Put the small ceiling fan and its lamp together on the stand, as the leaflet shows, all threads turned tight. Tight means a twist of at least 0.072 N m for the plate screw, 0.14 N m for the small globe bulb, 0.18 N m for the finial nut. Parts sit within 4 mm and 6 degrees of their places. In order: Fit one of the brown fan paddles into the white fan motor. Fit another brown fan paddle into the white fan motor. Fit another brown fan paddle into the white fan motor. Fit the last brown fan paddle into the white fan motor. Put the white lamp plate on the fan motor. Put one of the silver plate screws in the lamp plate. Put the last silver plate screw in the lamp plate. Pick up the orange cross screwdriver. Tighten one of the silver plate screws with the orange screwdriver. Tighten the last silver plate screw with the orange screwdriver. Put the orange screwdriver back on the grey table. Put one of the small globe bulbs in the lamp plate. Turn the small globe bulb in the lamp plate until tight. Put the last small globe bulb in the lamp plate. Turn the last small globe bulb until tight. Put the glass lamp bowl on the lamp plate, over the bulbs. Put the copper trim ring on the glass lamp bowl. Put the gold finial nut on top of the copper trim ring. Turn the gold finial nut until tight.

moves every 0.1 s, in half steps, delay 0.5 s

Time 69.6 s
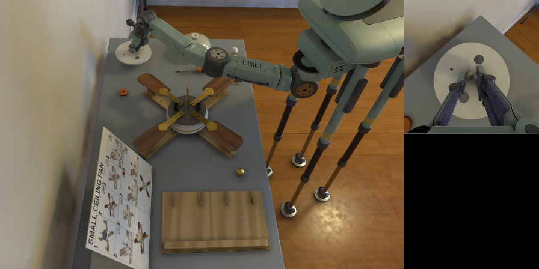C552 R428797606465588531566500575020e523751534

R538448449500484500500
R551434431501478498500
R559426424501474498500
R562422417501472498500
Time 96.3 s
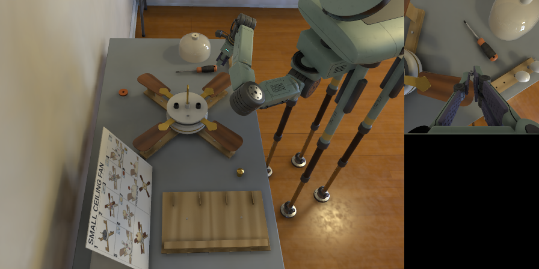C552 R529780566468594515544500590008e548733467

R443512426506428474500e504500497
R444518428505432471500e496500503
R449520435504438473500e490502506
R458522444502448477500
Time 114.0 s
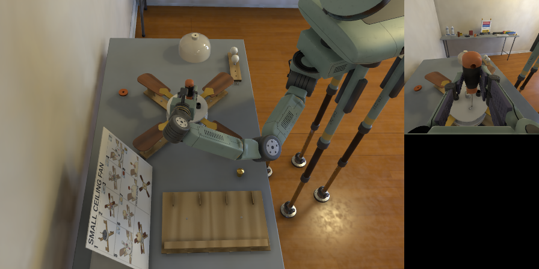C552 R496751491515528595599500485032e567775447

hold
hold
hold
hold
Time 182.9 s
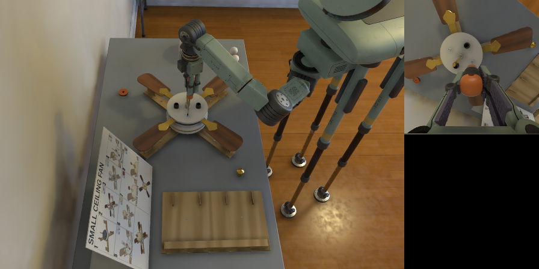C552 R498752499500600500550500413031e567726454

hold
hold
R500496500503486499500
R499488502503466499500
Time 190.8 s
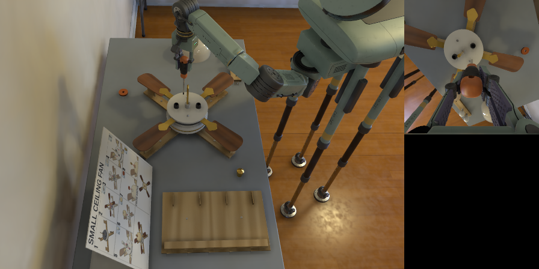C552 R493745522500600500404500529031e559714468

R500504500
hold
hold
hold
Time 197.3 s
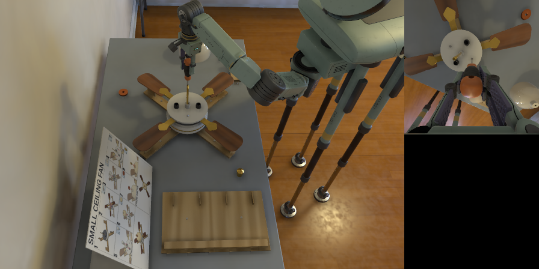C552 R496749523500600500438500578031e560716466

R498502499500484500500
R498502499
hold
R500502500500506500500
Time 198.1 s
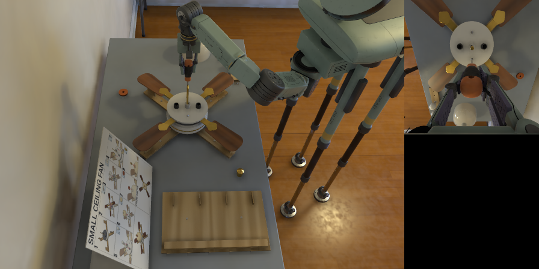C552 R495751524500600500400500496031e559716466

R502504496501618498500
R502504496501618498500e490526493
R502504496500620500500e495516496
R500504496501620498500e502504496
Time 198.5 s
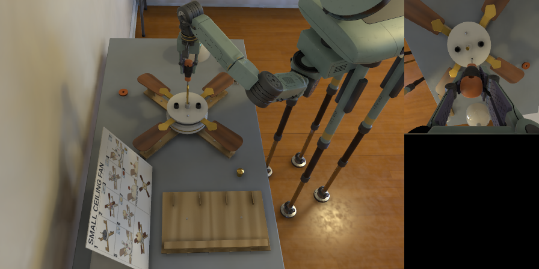C552 R496751524500600500403500525031e558718466

R498504495501620498500e499508497
R498504495501620498500e502504496
R497504496500620500500e501500498
R496504498500620500500e500500500
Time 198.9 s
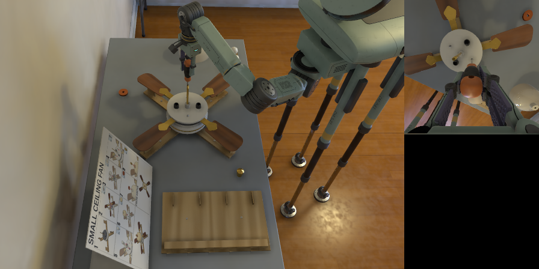C552 R496751523500600500454500589031e555725464

R496504498500620500500e497502501
R496504498500622500500e497504501
R496504500500622500500e499496502
R495504502498622499500e496502503
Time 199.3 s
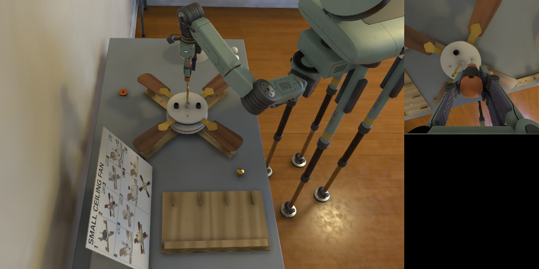C552 R496751522500600500538500593031e555726464

R496504503498622499500e496498505
R496504503500620500500e495506502
R497504501500620500500e499500502
R496504503500620500500e495504502
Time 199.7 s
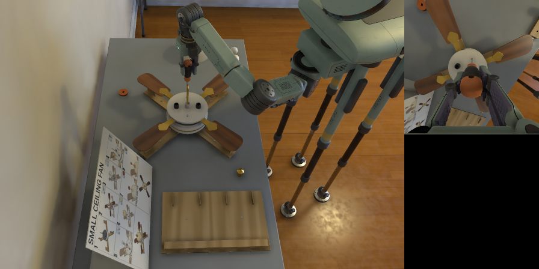C552 R495751522500600501595500532031e555726464

R498504504500618500500e500500500
R500504504500614500500e497504501
R501504503500602500500e496510500
R499504502500576500500e502494501
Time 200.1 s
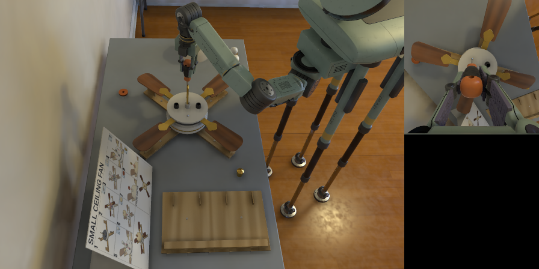C552 R494751522500600500585500447031e554725465

R499496502500532500500
R500490500500484500500
R499488497500434500500
R500494496500400500500
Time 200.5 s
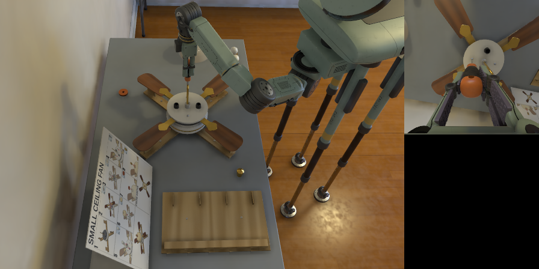C552 R494751523500600500510500400031e553726465

R500498496500382500500
R502500496500380500500
R502498496500378500500e512488499
R504498495500380500500e500506496
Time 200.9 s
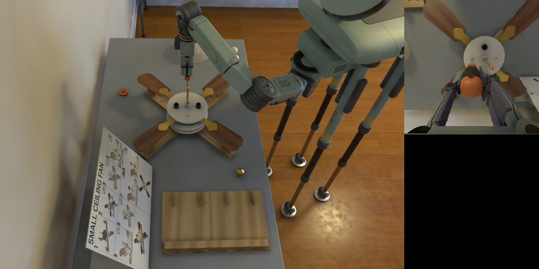C552 R494750523500600500507500400031e554724466

R504500497500378500500e502502496
R504500497500378500500e504500497
R504498500500378500500e507494499
R504500500500380500500e504498497
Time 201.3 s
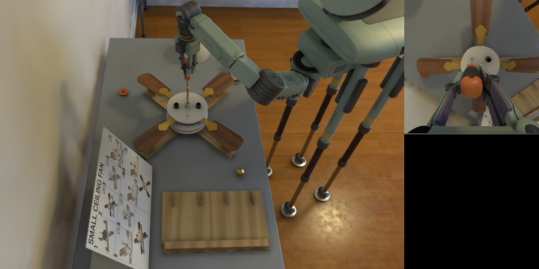C552 R494749522500600500580500440031e559716467

R504500502500376500500e503498499
R504500502500376500500e503498499
R504500502500378500500e500502500
R503498504500376500500e502498501
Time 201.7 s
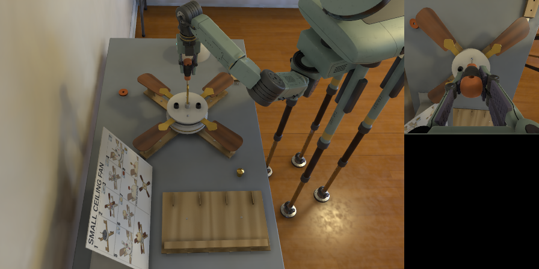C552 R495749522500600500597500524031e560716466

R502500505500378500500e501496503
R502500505500376500500e497502501
R500500504500380500500e494506499
R498500504500380500500e496500503
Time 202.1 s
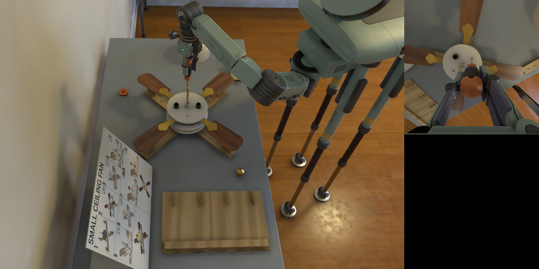C552 R496749522500600500542500591031e561716466

R498500504500378500500e498496504
R498500504500380500500e495504502
R496506503500400500500
R497512501500424500500e500502500
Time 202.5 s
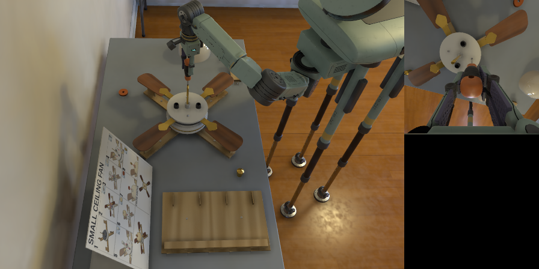C552 R496749523500600500455500589031e561716466

R500510500500484500500e492518494
R503506499500542500500e485530490
R501504498501586498500
R502504496501608498500
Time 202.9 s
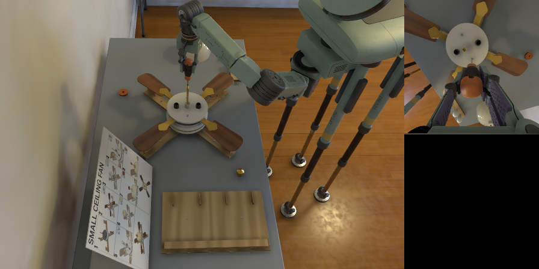C552 R496750524500600500403500524031e560716466

R502504496501616498500
R502504496500622500500e492524494
R502504496500622500500
R500504496501618498500e495514496
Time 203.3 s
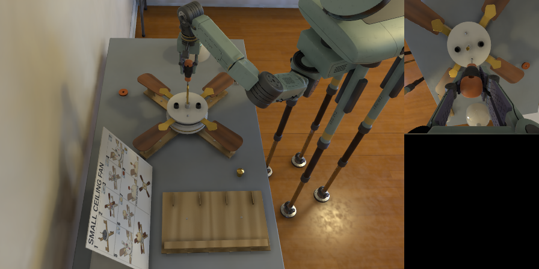C552 R496751524500600500403500525031e559718465

R498504495501620498500e506496496
R498504495501622498500e506494496
R497504496500620500500e503498499
R496504498500620500500e497504501
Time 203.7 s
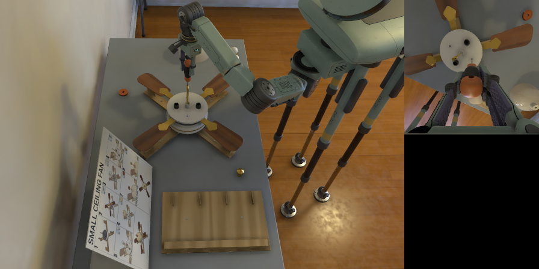C552 R496751523500600500454500589031e555725464

R496504498500622500500e497504501
R496504498500620500500e500498500
R496504500500624500500e497500501
R496504500500622500500e496500503
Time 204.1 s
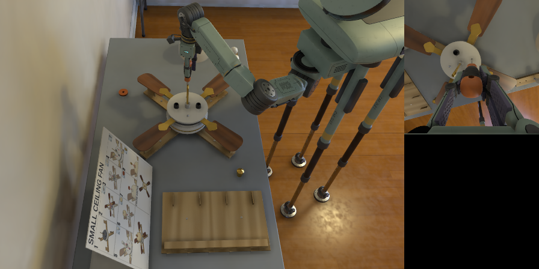C552 R496751522500600500537500593031e555725464

R495504502498620499500e494504504
R496504503500620500500e496502503
R496504503500620500500e497504501
R496504503500622500500e496500503
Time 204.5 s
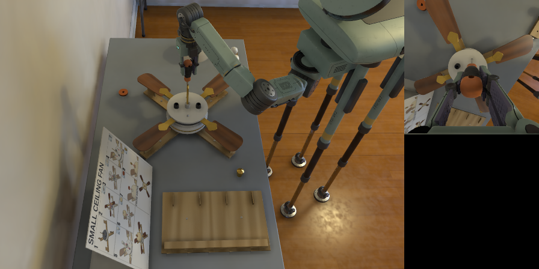C552 R495751522499600500595500531031e555725464

R498504504500622500500e495504502
R498504504500618500500e497502501
R501504503500600500500e502498501
R501504503500580500500
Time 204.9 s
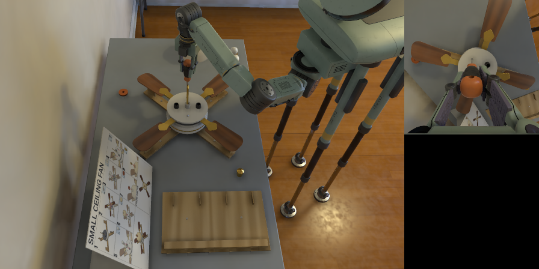C552 R494751522500600500579500439031e554726465

R499504502500546500500
R500504500500518500500
R500504500
hold
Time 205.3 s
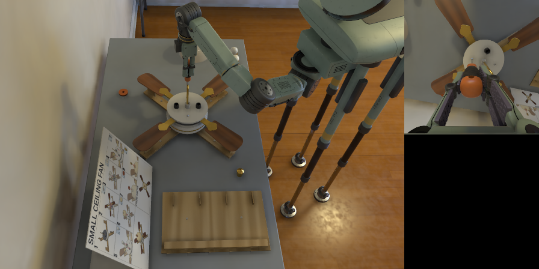C552 R494751523500600500518500402031e554726465

R498504499500500500500
R498496499500488500500
R498488499500468500500
R499488497500432500500
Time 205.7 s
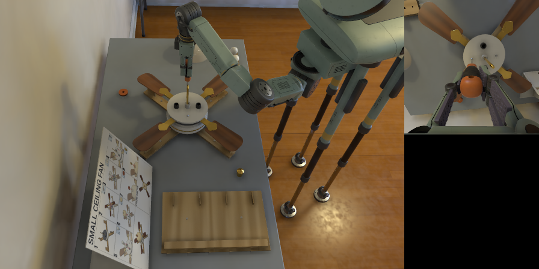C552 R494751523500600500491500400031e553726465

R502494496500398500500
R502498496500384500500e530456501
R502498496500380500500
R502498496500378500500e518478500
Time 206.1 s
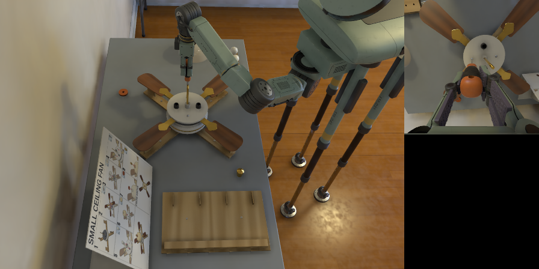C552 R494751523500600500497500400031e553726466

R502500496502378501500e504502495
R502502496500378500500e504502495
R504500497500380500500e502502496
R504498500500378500500e505494498
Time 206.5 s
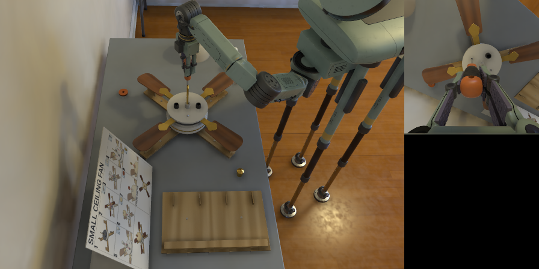C552 R494749523500600500564500424031e557719466

R504500500500380500500e505498498
R504500502500380500500e499504497
R504500502500378500500e503498499
R504498502500378500500e502498501
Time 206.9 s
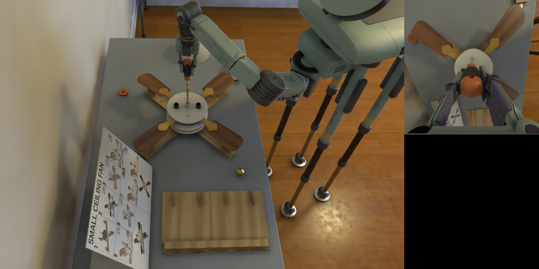C552 R495750522500600500600500503031e560716466

R503500504500376500500e498504499
R502500505500378500500e499498502
R500500504500380500500e499498502
R500498504500380500500e497502501
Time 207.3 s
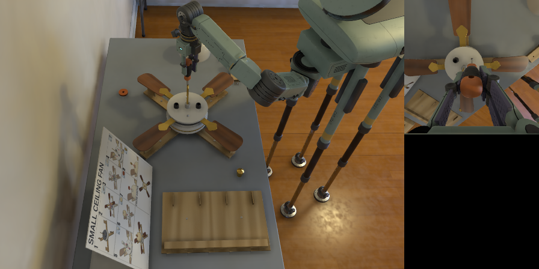C552 R495749522500600500561500579031e560716466

R498498504500378500500e499500502
R498500504500378500500e495504502
R498502504500382500500e494508499
R496508503500398500500e495510497
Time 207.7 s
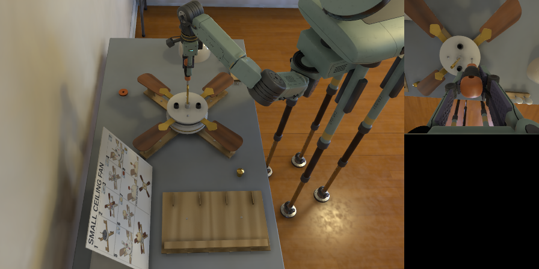C552 R496750523500600500477500597031e560716466

R497512501500428500500e501502498
R500510500500482500500
R503504499500540500500
R503504499500584500500
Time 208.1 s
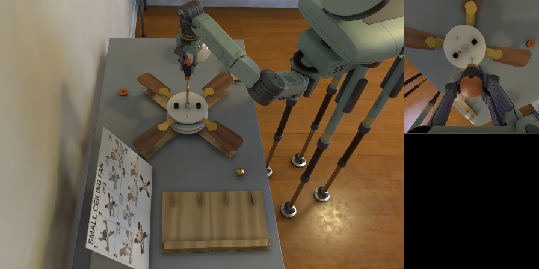C552 R496749524500600500410500543031e560716466

R502504496501608498500e486528493
R502504496501618498500
R503504495501620498500
R500504496500620500500e494520495
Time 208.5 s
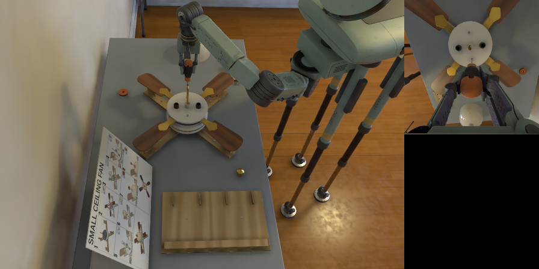C552 R496751524500600500401500511031e559717466

R500504496501620498500
R500504496500620500500e501502498
R497504496500620500500e504498497
R497504496500618500500e503498499
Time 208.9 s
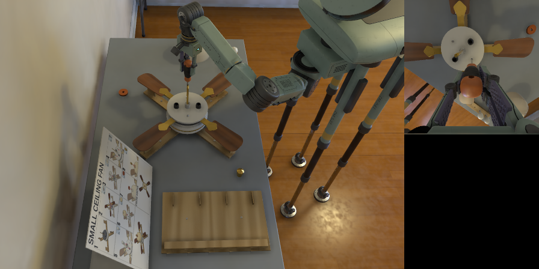C552 R496751523500600500436500577031e556723465

R496504498500622500500e495504502
R496504498500620500500e497502501
R496504498500620500500e499496502
R496504500500618500500e497500501
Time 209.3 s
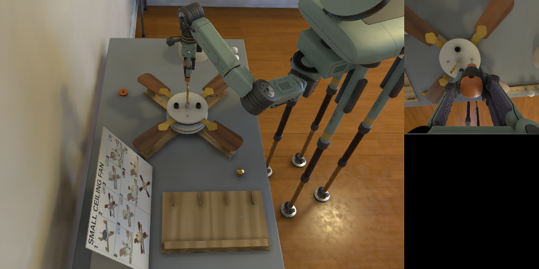C552 R496751522500600500517500599031e555726464

R496504500500620500500e496500503
R495504502500620500500e494504504
R496504503500620500500e496502503
R496504503500618500500e495504502
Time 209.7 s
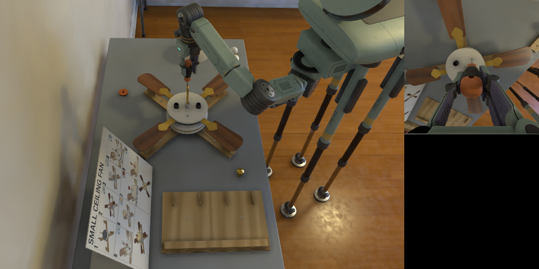C552 R495751522500600500586500551031e555726464

R496504503500622500500e496500503
R498504504500622500500e497504501
R500504504500618500500e504494500
R501504503500600500500e503498499
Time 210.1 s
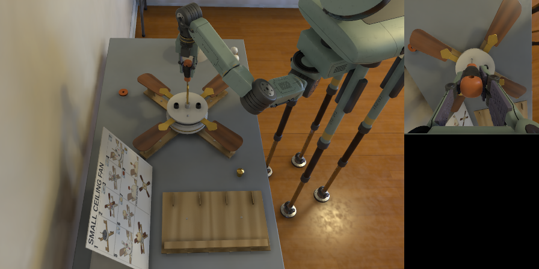C552 R495751522500600500595500468031e554726464

R499502502500578500500
R500496500500530500500
R498488499500484500500
R499488497500436500500
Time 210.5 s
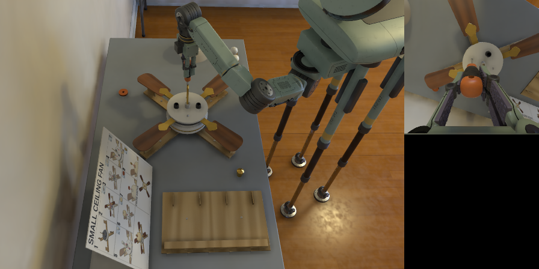C552 R494751523500600500537500407031e554726465

R501494498500398500500
R500498496500384500500e521472499
R503498495502380501500
R502500496502380501500
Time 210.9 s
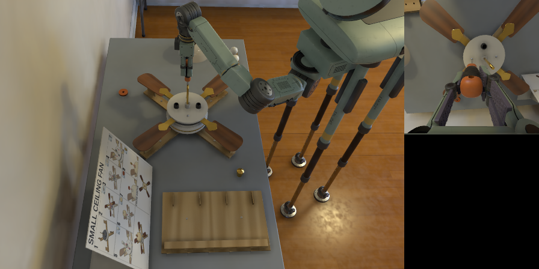C552 R494751523500600500497500400031e553726465

R504500497500376500500e514482502
R504498497500378500500e499504497
R503500499500380500500e501500498
R504500500501376498500e501500498
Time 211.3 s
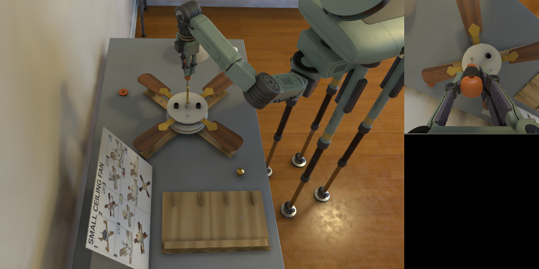C552 R494750523500600500564500423031e557720466

R504500500500376500500e504496500
R504500502500376500500e504498500
R504500502500376500500e503498499
R504498502500378500500e503498499
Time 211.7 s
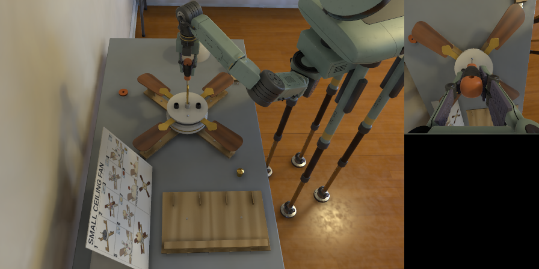C552 R495750522500600500600500501031e560717466

R503498504500376500500e500500500
R503500504500378500500e496506500
R500500504500380500500e496504500
R498500504500380500500e496500503
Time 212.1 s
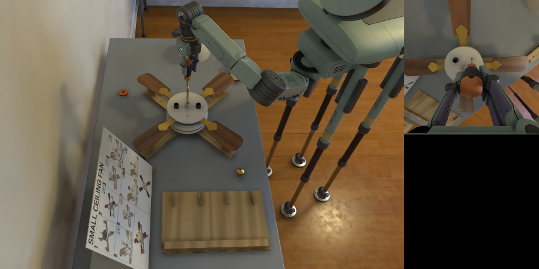C552 R496750522500600500561500579031e560716466

R498500504500376500500e496500503
R498500504500378500500e498498504
R498500504500384500500e495502502
R498506504500396500500
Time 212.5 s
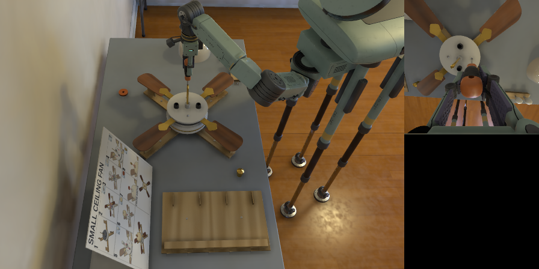C552 R496750523500600500477500597031e560716466

R497512501500420500500e501500498
R498510499500454500500e497508496
hold
hold
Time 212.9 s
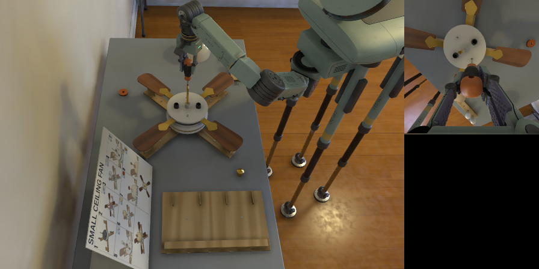C552 R496750524500600500410500543031e560716466

R500500500500500500500
hold
R500502500500504500500
R500502500500530500500
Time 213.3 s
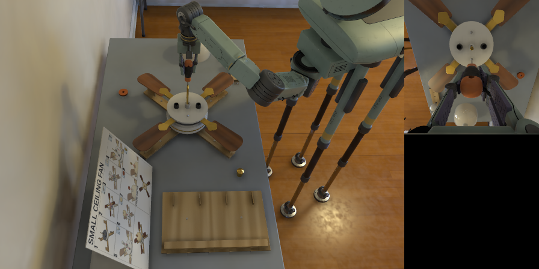C552 R495751524500600500400500497031e559717466

R502504501500558500500
R503504499500588500500
R502504496501608498500
R502504496501616498500
R502504496501618498500e490526493
R502504496500618500500e495516496
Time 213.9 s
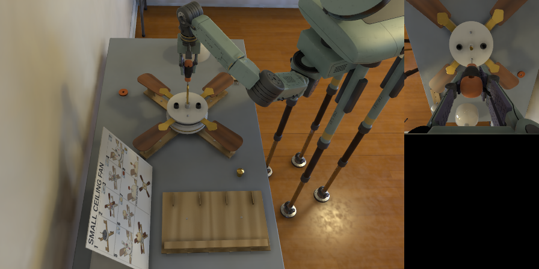C552 R495751524500600500400500504031e559718466

R500504496501620498500e502504496
R498504495501620498500e503498499
R498504495501618498500e504500497
R499504497500620500500e501504498
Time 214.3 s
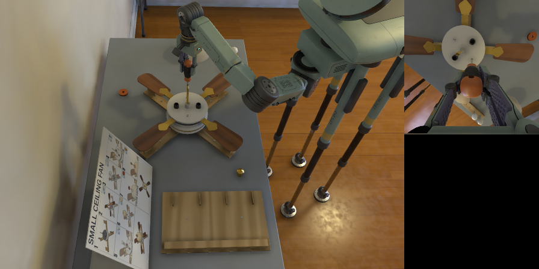C552 R496751523500600500429500570031e555724465

R496504498500618500500e498504499
R496504498500620500500e500498500
R496504498500620500500e498504499
R496504500500620500500e499500502
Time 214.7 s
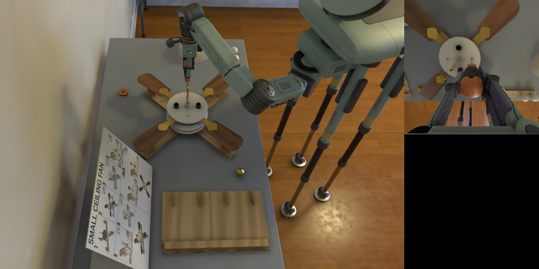C552 R496751522500600500518500598031e555725464

R496504500498620499500e494506504
R495504502500618500500e496500503
R496504503500620500500e495504502
R496504503500620500500e497500501
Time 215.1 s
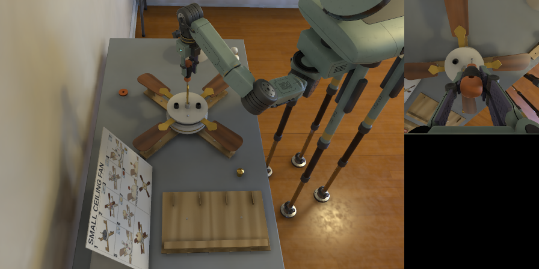C552 R495751522500600500580500560031e555725464

R498504504500618500500e495506502
R498504504500620500500e499500502
R498504504500618500500e497504501
R499504502500600500500e500498500
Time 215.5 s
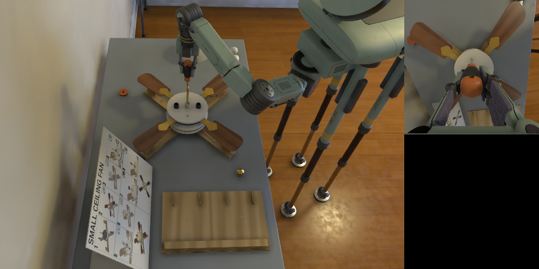C552 R494751522500600500594500467031e554726465

R501502503500576500500e504492500
R500496500500530500500
R500488500500484500500
R499488497500434500500
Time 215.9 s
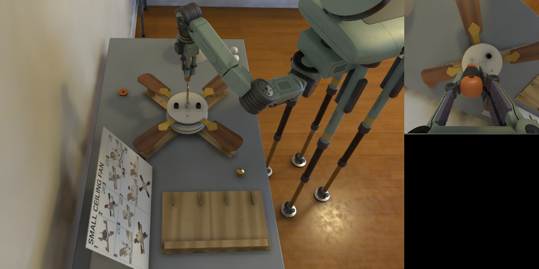C552 R494751523500600500546500411031e554726465

R500494496500398500500e517474502
R500498496500380500500
R502500496500380500500
R504498497500378500500e515482501
